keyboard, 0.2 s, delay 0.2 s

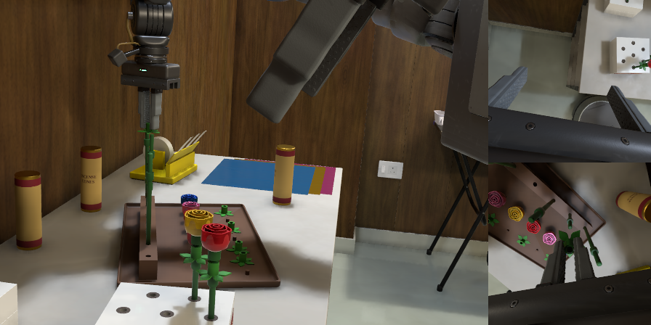R -177 235 1246, 0 100 0, -89 0 45, 13. L 34 43 384, -48 87 13, 26 0 96, 110. Base. Camera 451, 1 24 97, 100 -6 0

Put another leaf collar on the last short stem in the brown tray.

R> x3
